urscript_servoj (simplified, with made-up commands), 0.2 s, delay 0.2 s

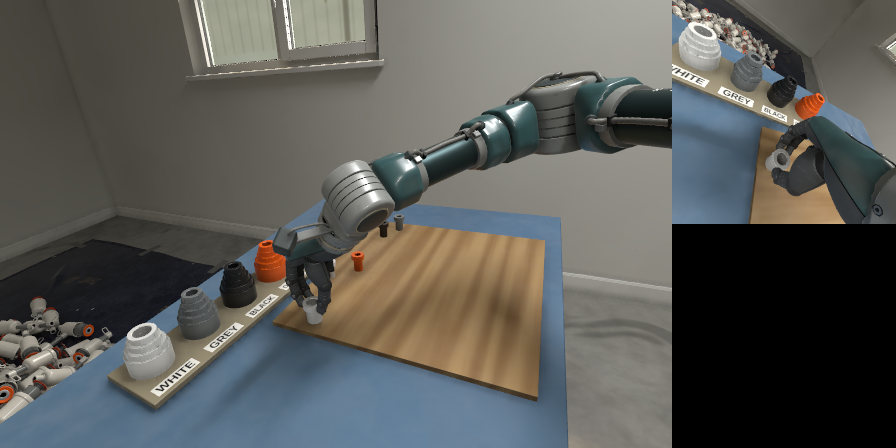R joints 80 70 -93 106 46 -71 82, 552 -360 52, 0 0 -100, 81 -59 0, 24, tips 15 28 124, 24 67 125, 6 67 125, -10 40 63, -21 39 57. Torso joints 634. Base. Camera 376 124 406, 23 -89 -40, -97 -22 -9
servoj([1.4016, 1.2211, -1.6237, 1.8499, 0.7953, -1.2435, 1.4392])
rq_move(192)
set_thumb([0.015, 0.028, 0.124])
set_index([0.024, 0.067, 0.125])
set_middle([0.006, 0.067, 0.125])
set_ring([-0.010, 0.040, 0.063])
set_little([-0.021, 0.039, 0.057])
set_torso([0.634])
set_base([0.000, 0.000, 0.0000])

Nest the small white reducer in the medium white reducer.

servoj([1.5406, 1.2118, -1.5672, 1.8551, 0.9194, -1.3780, 1.3381])
rq_move(231)
set_thumb([0.016, 0.039, 0.121])
set_index([0.023, 0.060, 0.123])
set_middle([0.006, 0.062, 0.123])
set_ring([-0.010, 0.040, 0.059])
set_little([-0.021, 0.040, 0.053])
